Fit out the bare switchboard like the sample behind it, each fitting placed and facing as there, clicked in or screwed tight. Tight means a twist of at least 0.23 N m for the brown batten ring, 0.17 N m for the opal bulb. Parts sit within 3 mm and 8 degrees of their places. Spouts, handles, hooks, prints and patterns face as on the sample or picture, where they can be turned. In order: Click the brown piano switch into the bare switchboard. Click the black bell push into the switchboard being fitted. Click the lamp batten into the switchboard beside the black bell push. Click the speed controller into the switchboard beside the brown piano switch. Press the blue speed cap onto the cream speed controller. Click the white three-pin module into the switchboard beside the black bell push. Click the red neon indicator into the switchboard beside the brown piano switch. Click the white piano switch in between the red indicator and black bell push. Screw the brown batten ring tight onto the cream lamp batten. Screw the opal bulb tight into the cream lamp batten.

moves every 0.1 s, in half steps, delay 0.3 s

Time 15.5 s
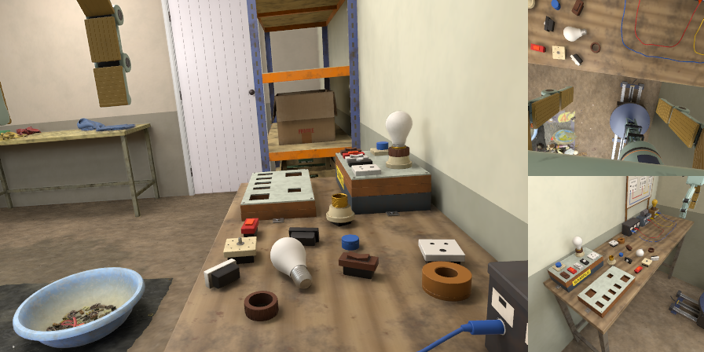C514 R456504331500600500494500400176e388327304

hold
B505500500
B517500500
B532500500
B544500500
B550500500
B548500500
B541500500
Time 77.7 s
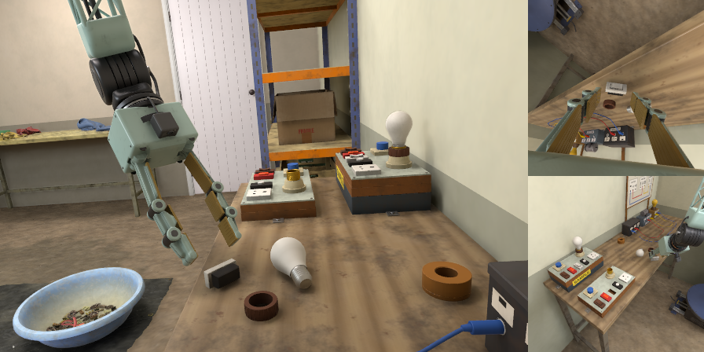C514 R472558384544577453573500568070e417381392

R500538500
R499534498500500500473
R500520500
R500508500
R500502500
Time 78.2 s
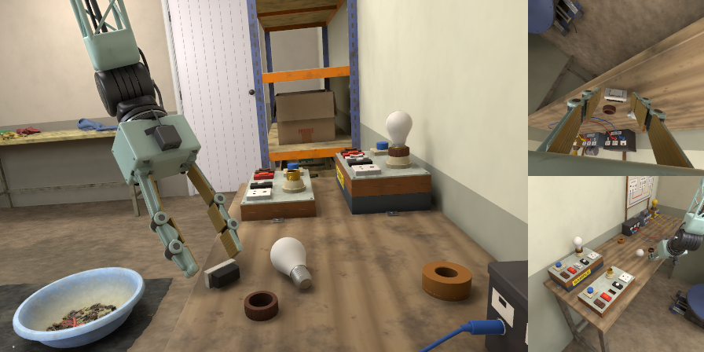C514 R472564384543577452574500567070e419385395

hold
hold
hold
R500502500500500500500
hold
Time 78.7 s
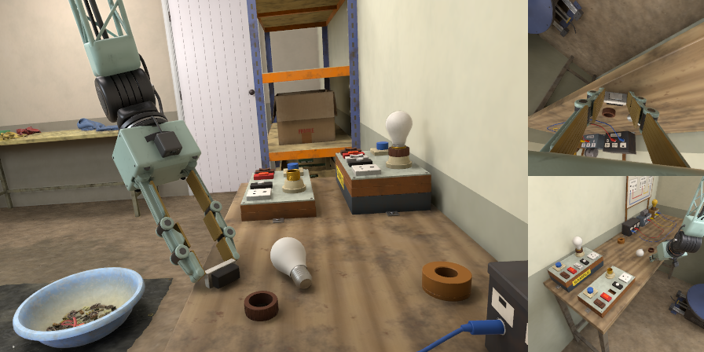C514 R472566384544577453574500568052e419388396

hold
R501478504506502501500
R504456515511504501500
R509444544527506502500
R518448578541510501500
R522454602554516503500
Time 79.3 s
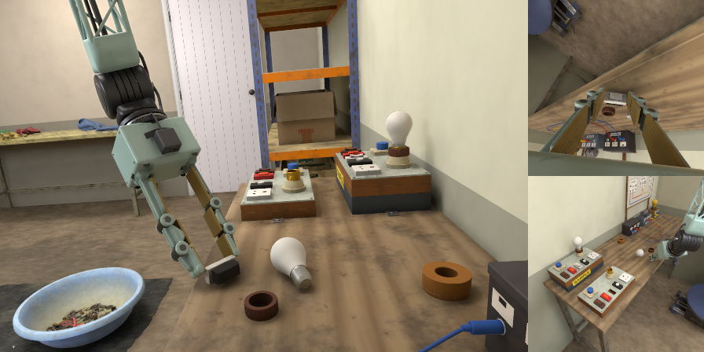C514 R472563385544577454574498567052e419386395

R525466613559518507500
R528472613561518510500
R525474613564518513500
R526472610566518516500
R526472607565516518500
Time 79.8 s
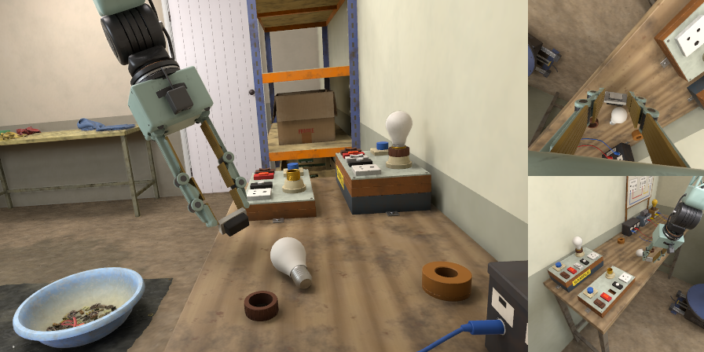C514 R477552408537591483583476551052e418369381

R523474594556514517500
R519478579548512516500
R520478576542510515500
R523476587546510520500
R526474604553512525500
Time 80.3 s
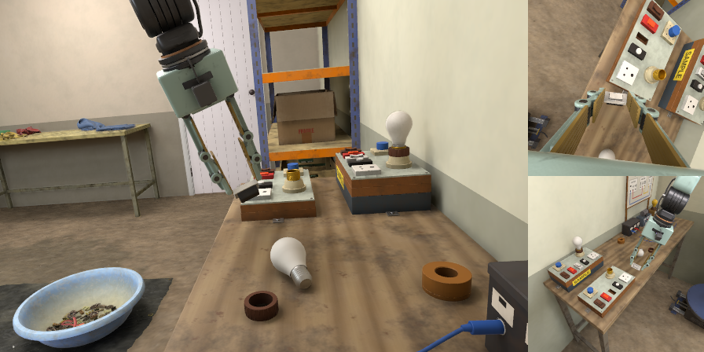C514 R483545435526593526593469521052e425363370

R528476613554510526500
R529480617553508525500
R526512604546506522500
R521548585540504522500
R514562553529504518500
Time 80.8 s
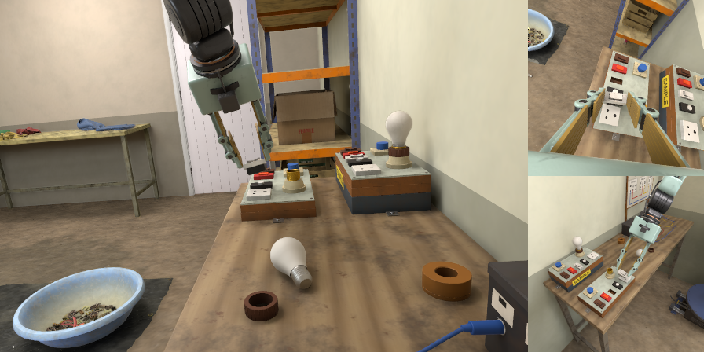C514 R489539461514579559599483500052e435368367

R506554521517502512500
R498532501508502504500
hold
hold
R500500500
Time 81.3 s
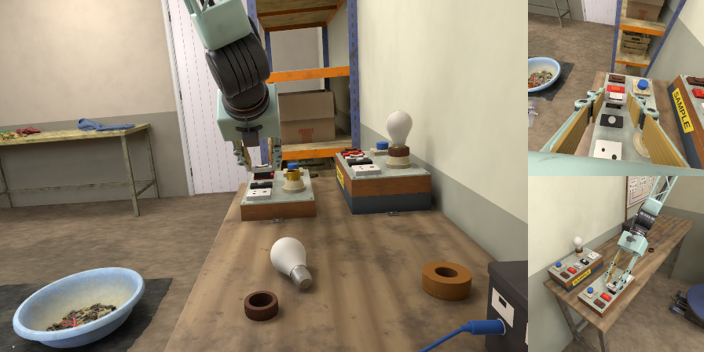C514 R492549476504565576600500495052e450389373

hold
hold
R500510500
R500520500
R500530500
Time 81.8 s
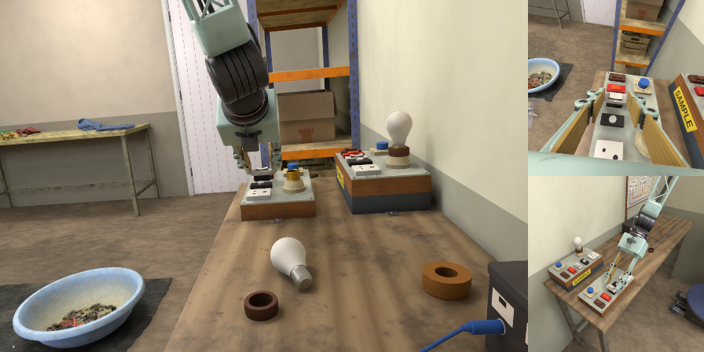C514 R492550476505564576600500494052e450391374

R500532500
R501536507
R500530510
R502530512
hold
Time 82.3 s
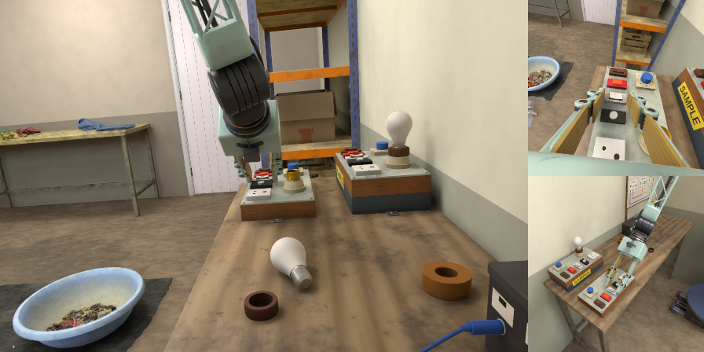C514 R492556476505564576600500494052e452395376

hold
R502512506
R501498502
R501496502
R500494503
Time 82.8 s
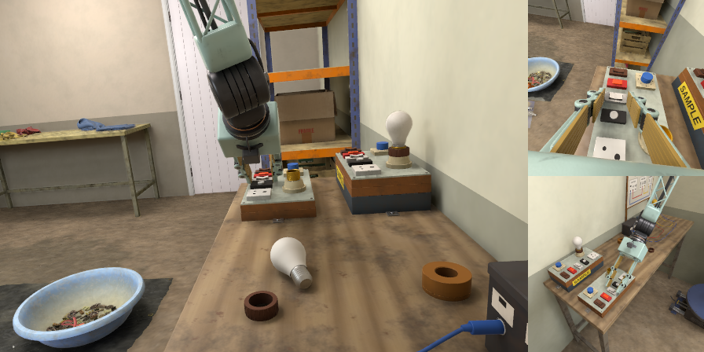C514 R492556476505564577600500494052e453396376

hold
hold
R501494502500500500510
R501494502500500500508
hold
hold
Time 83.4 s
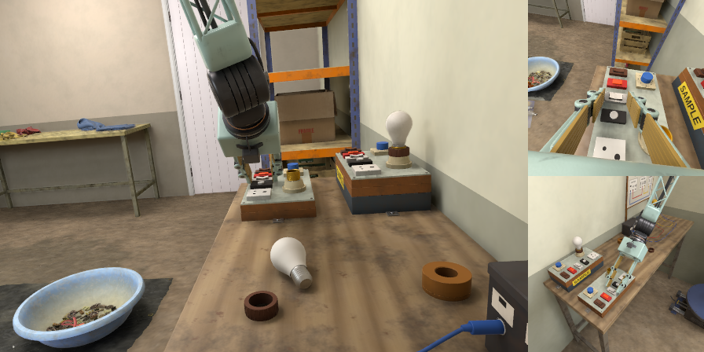C514 R492556476505564577600500494052e452395376

R500488497499500498500
R499466493498500497500
R500454467494500492500
R500460426487502487500
R501476395481502482500
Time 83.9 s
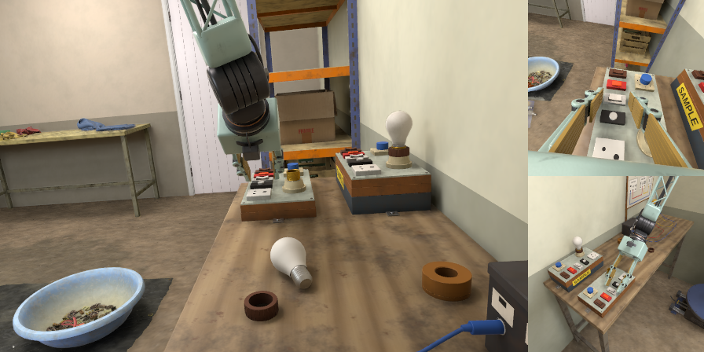C514 R492554476505564576600499494060e452394375

R500492380473500478500
R499504376467496478500
R499508373461492477500
R499508373458490479500
R499508376457488481500
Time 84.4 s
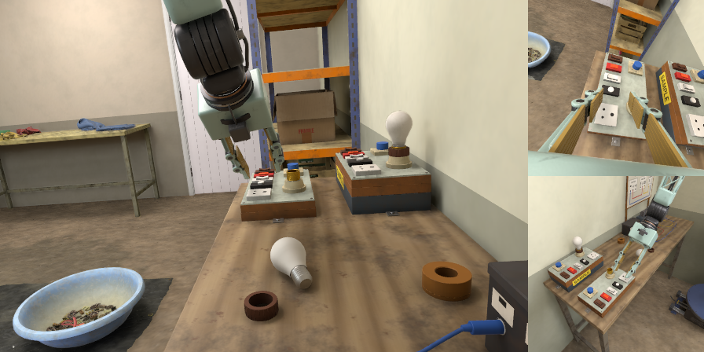C514 R492547452516573566598483495060e446377366

R500506378458488485500
R499506386460488491500
R499506396462486494500
R500506406465488497500
R500504413470490501500
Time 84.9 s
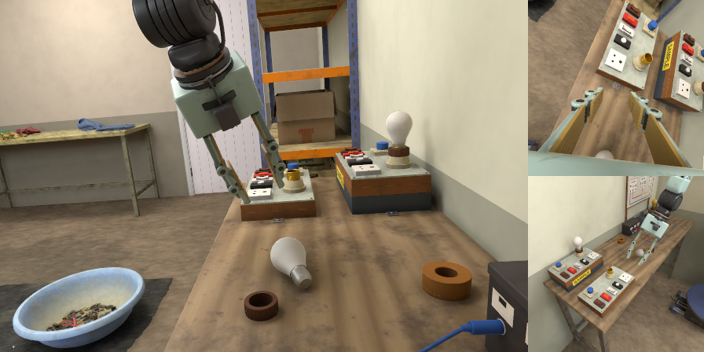C514 R492548419525587542593467514060e441364357

R502504419471492502500
R504502428477492503500
R502504442481494505500
R503502446485496507500
R503500446486496508500
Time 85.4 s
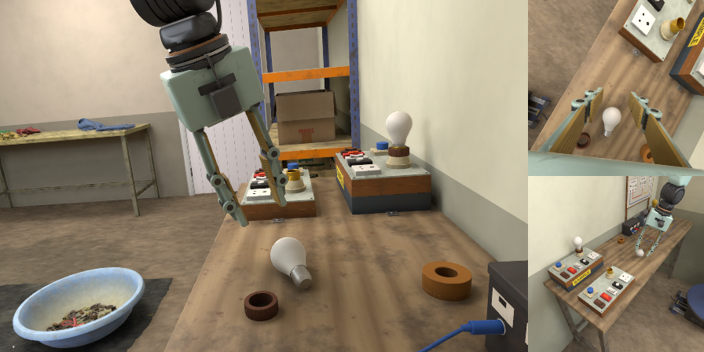C514 R492549395523595521590471533060e440359350

R502502435486494511500
R500504413486494514500
R501512398484494515500
R501530398485496520500
R500548413488498520500
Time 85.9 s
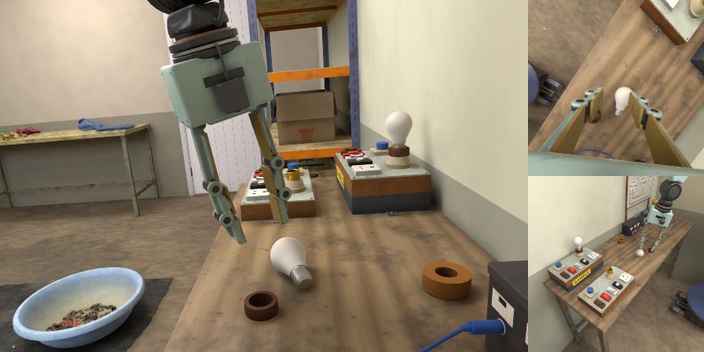C514 R492550379516598510590482541060e443357345

R501556446491498515500
R500546477493498508500
R499526496
hold
hold
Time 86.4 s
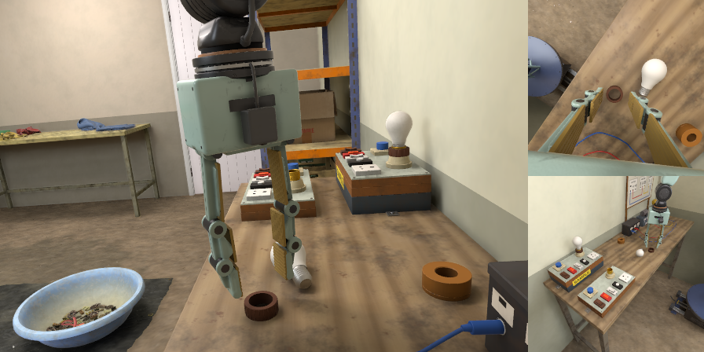C514 R492560358501600502590499545060e455363336

hold
R499510498
R499522498
R502528499
R502524499500500500473
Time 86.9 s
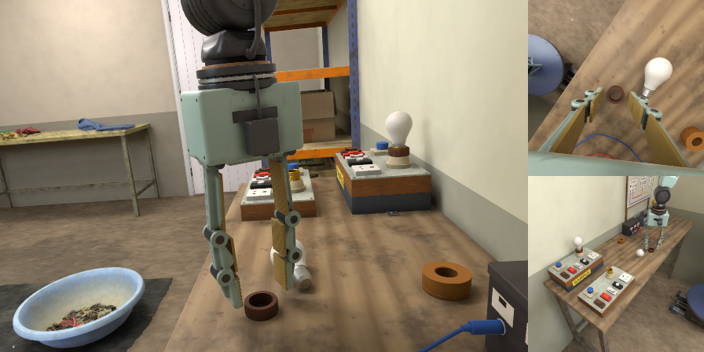C514 R492562357500600500589499545060e457366337

R500512500
R500506500
hold
hold
hold
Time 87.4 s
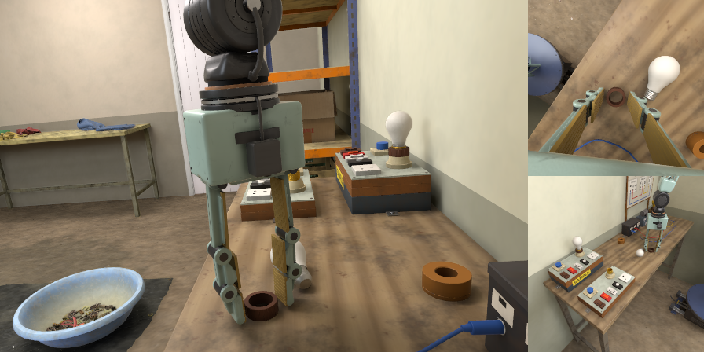C514 R492567357500600500589500545050e460370339

hold
R500476503500498500500
R501448507500492500500
R504422528498478501500
R511416555498466501500
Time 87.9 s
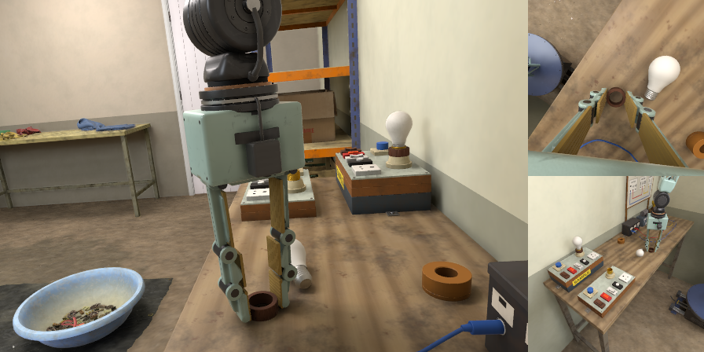C514 R492567357500600500589500545042e460370339

R517432589498456501500
R521458611500448500500
R524480624500440500500
R524488627503436500500
R524490624504434499500
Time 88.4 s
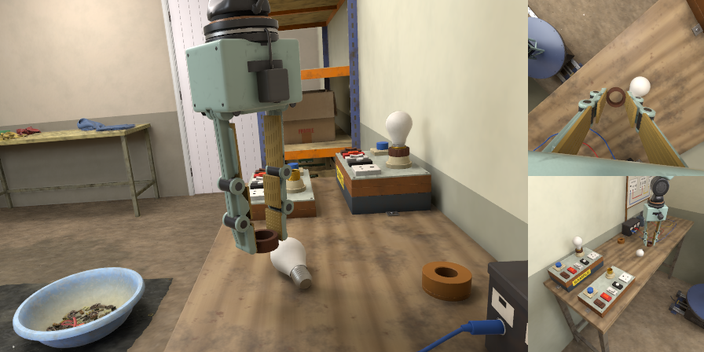C514 R495548371500600500573500568042e449360339

R523490622504434499500
R524488624504434499500
R524490624504434499500
R524492624504434499500
R523490622506434498500
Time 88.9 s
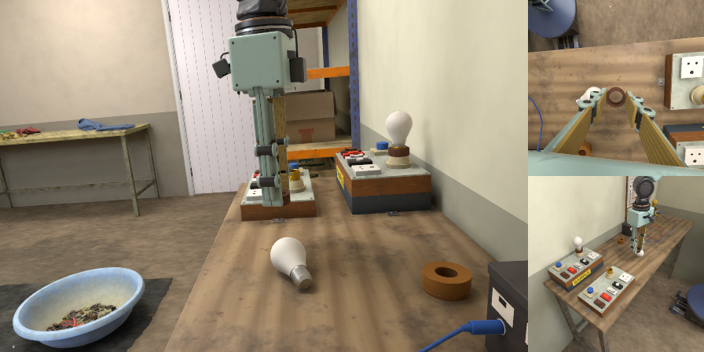C514 R501544404499600498521502598042e445367356

R524490624506438498500
R524490624504444499500
R523496622504452499500
R521500613506460498500
R515512583506474498500
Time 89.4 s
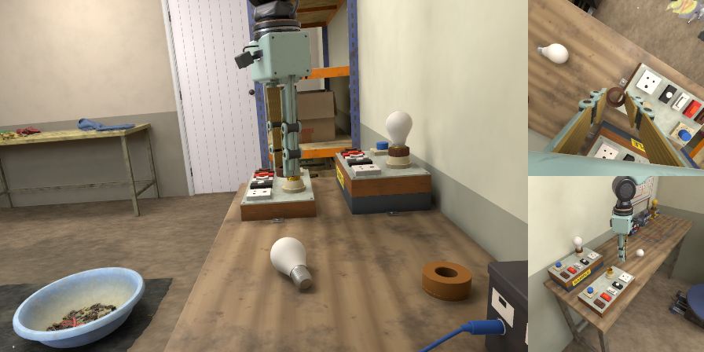C514 R507541437499600498462502593042e444380371

R510522548506486498500
R506520521506494498500
R502508506
hold
hold
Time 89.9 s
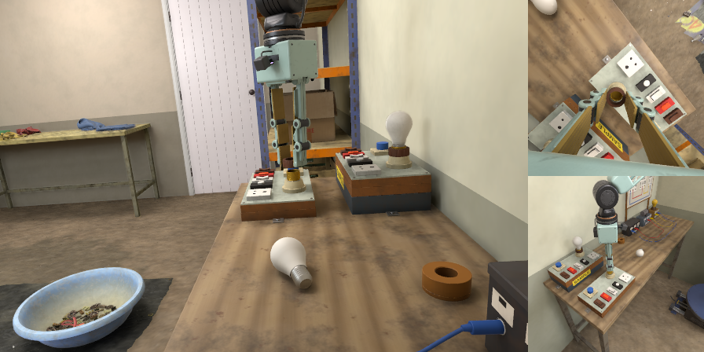C514 R511543459499600499439501579042e445397384

R500508500
R498514501
R498520501
R499518498
R499514498
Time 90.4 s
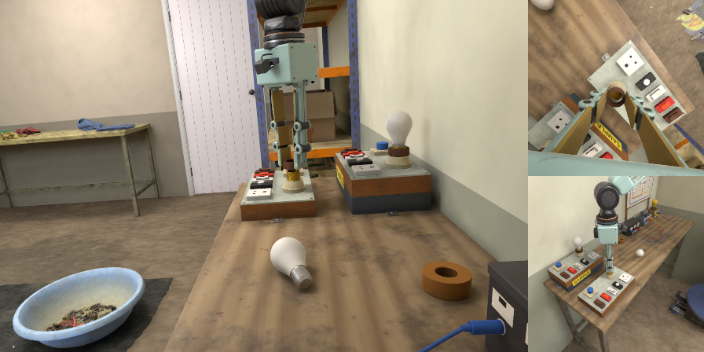C514 R511544459500600500439500579042e445397384

hold
hold
R500506500
R500500500
R502498499
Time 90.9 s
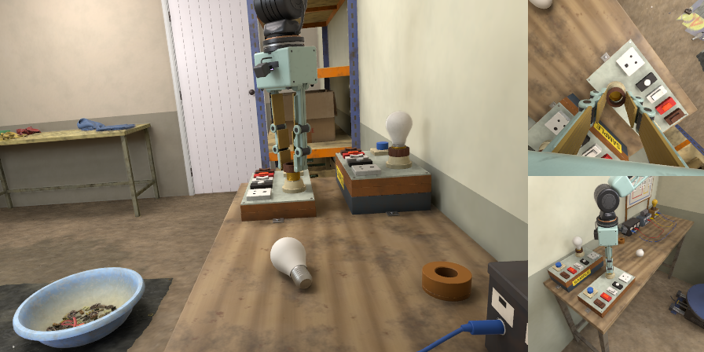C514 R511545459500600500439500579042e445398384

hold
R502506499
R500514500
R500514500
hold
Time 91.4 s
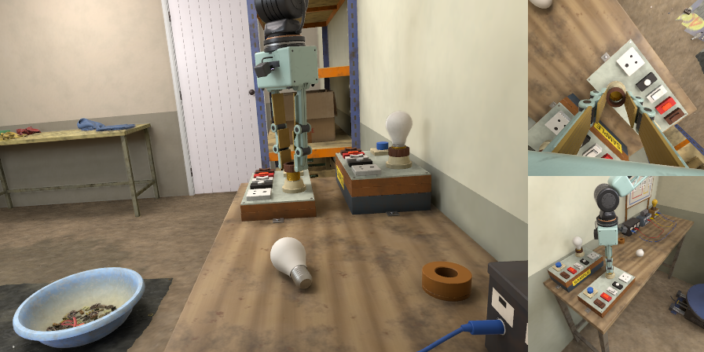C514 R512545459500600500439500579042e446398384

hold
R500506500
R500498500
R497498500
R496498501
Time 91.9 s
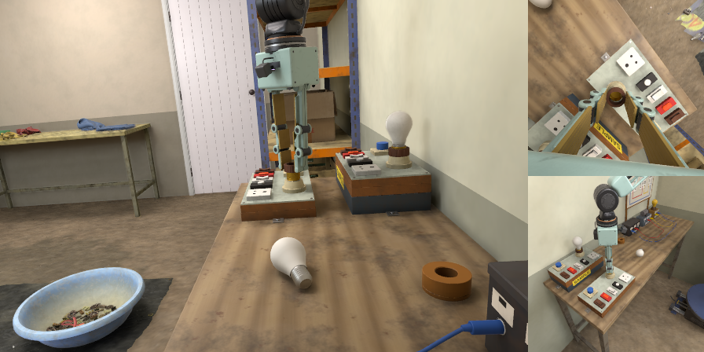C514 R512546459499600500439500579042e446399384

R496506501
R497512500
R499514498
hold
hold
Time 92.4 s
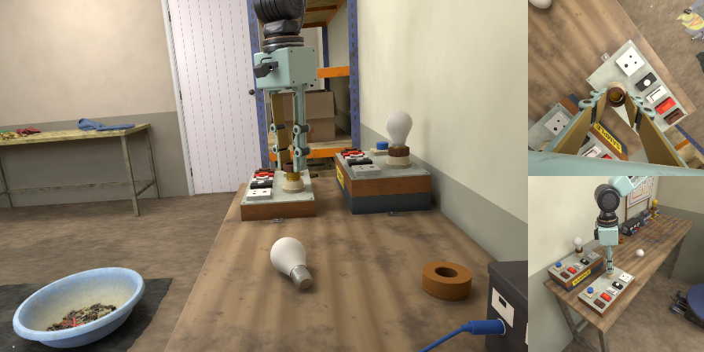C514 R511545459500600500439500579042e445398384

R499506498
R500500500
R500498500
R501500502
R501506502
R501512502
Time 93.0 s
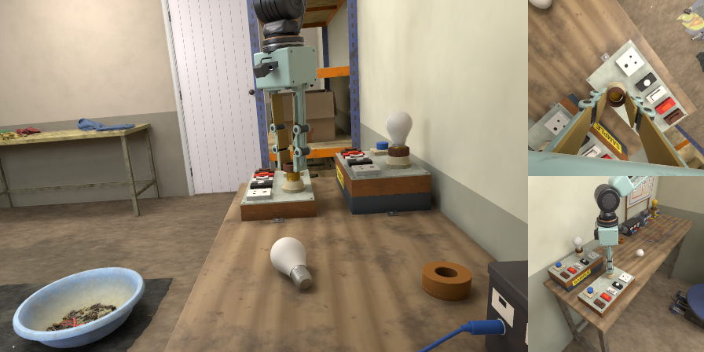C514 R511545459500600500439500579042e445398384

R500514500
hold
hold
R500506500
R500500500
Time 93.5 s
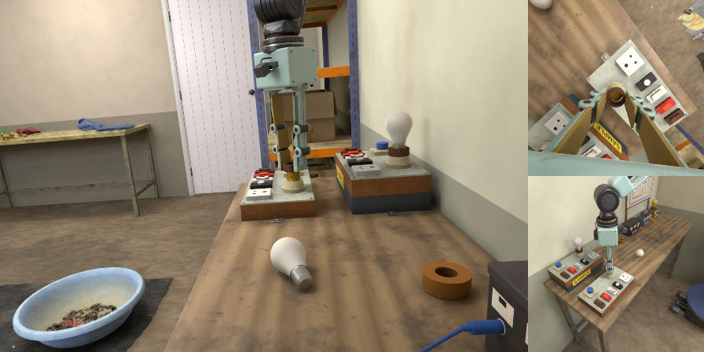C514 R511546460500600499439501579042e445398385

R500498497
R501500494
R500506497
R500512500
R500510500
R500504500
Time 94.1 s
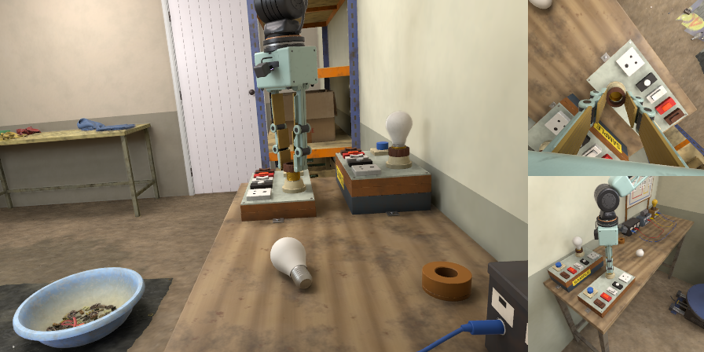C514 R511545459500600500439500579042e446398384

hold
hold
R500510500
R500518500
R500516500
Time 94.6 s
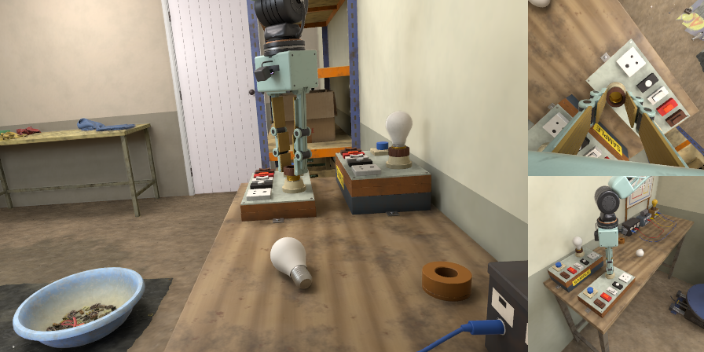C514 R511547459500600500439500579042e446399384

R500506500
hold
hold
R500502500500534500505
R501502502500568500500
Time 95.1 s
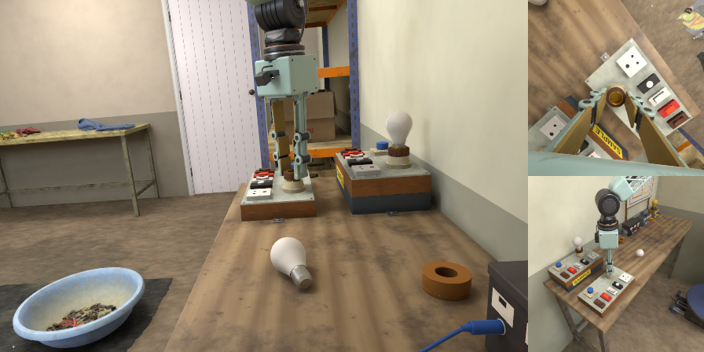C514 R511550459500600500439500579042e446400385

R501502502500582500500
R501502502500582500500
R501502502500582500500
R501502502500582500500
R501502502500582500500
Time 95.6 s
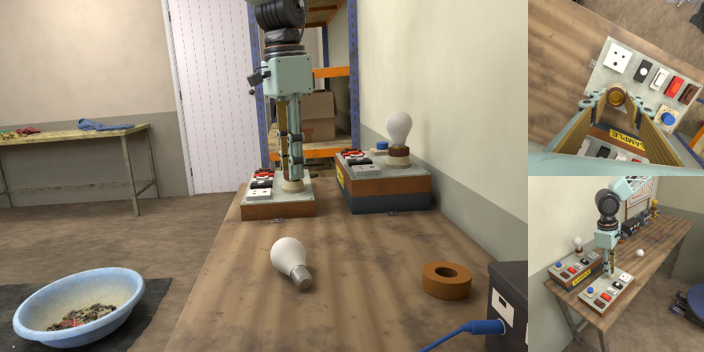C514 R511550459500600500483500598042e446400385

R503502500500582500500
R503502500500582500500
R502502499500582500500
R502502499500580500500
R502502499500580500500
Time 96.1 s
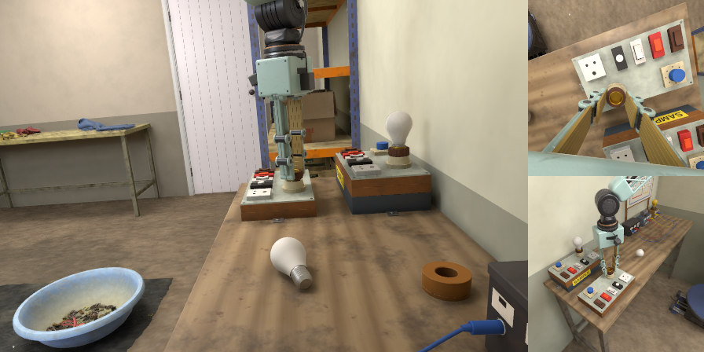C514 R511550459500600500557500583042e446400385

R502502499500582500500
R502502499500582500500
R502502499500582500500
R502502499500580500500
R502502499500582500500
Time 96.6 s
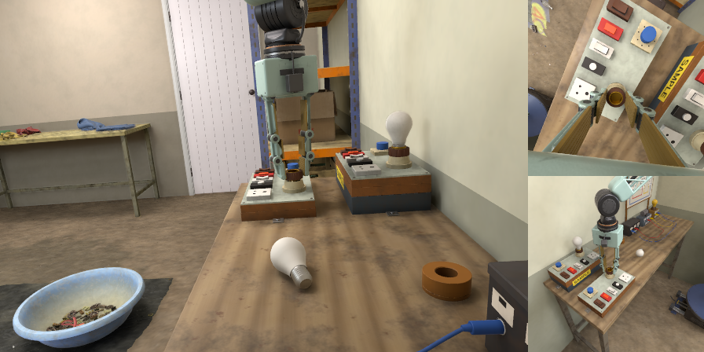C514 R511550459500600500598500520042e446400385

R502502499500582500500
R502502499500580500500
R502502499500580500500
R502502499500582500500
R502502499500582500500
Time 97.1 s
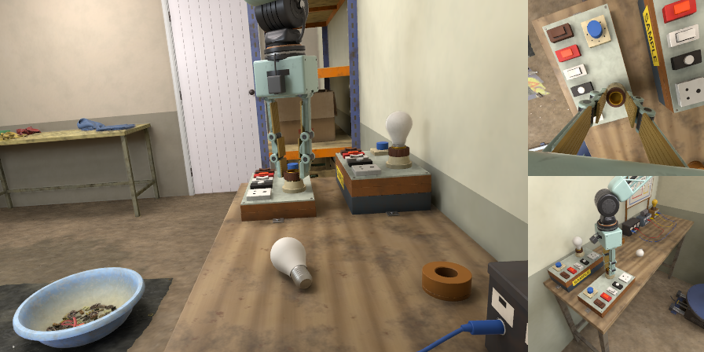C514 R511550459500600500584500446042e446400385

R502502499500580500500
R502502499500582500500
R499502498500582500500
R499502498500582500500
R500502500500580500500
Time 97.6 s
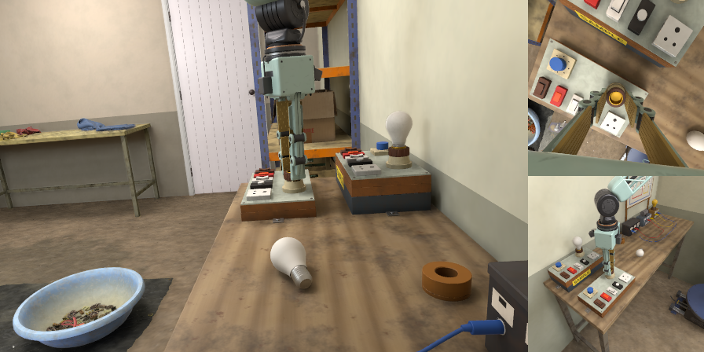C514 R511550459500600500523500403042e446401385

R500502500500580500500
R500502500500582500500
R500502500500582500500
R500502500500582500500
R500502500500580500500
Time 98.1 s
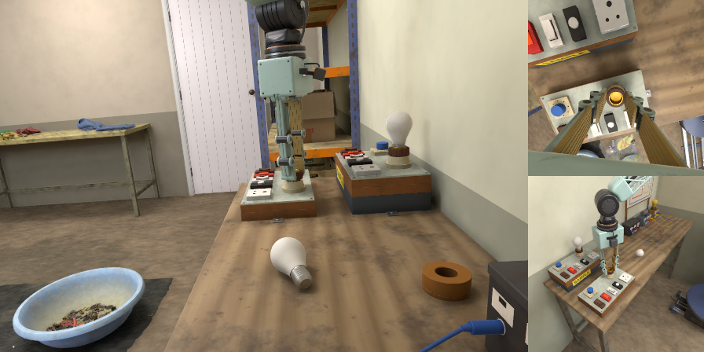C514 R511550459500600500449500414042e446401385

R500502500500580500500
R500502500500582500500
R500502500500582500500
R500502500500580500500
R500502500500582500500
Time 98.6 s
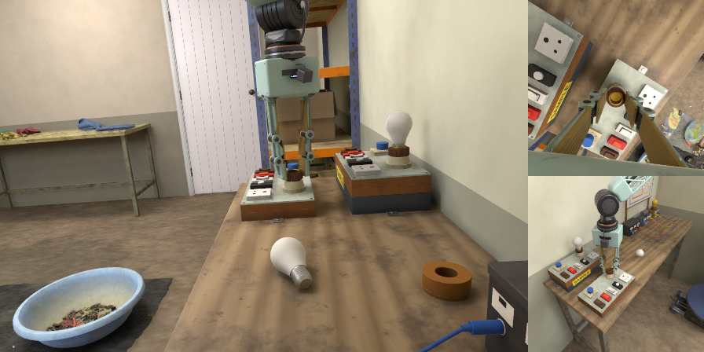C514 R511550459500600500403500475042e446400385

R500502500500580500500
R500502500500554500500
R500502500500522500500
hold
hold
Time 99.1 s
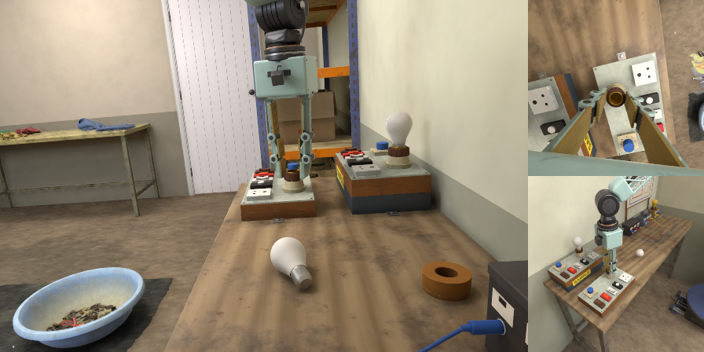C514 R511550459500600500412500547042e446400385

R500502500500498500510
hold
hold
hold
R500500500500498500500
R500498500500472500500
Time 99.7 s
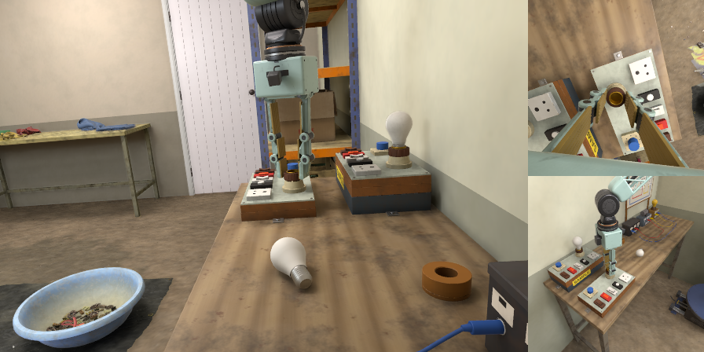C514 R511550459500600500414500550046e446400385

R500500500500440500500
R501500502500422500500
R500500500500418500500
R500500500500418500500
R500500500500418500500
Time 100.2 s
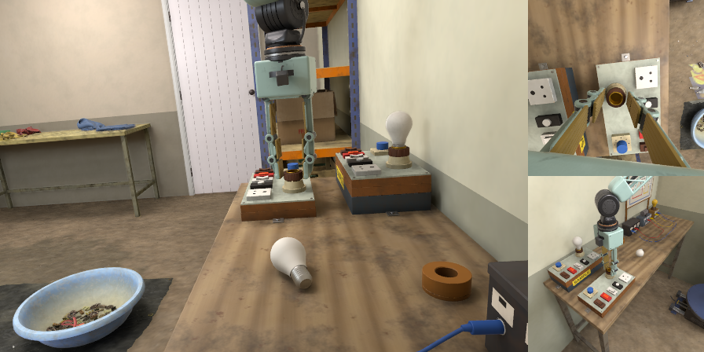C514 R511550459500600500403500523053e446400385

R500500500500418500500
R500500500500418500500
R500500500500418500500
R500500500500420500500
R500500500500420500500
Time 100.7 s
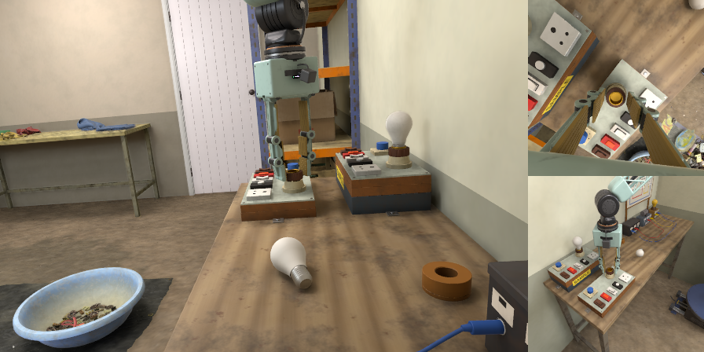C514 R511550459500600500415500448053e446400385

R500500500500420500500
R500500500500420500500
R500500500500418500500
R500500500500418500500
R500500500500420500500
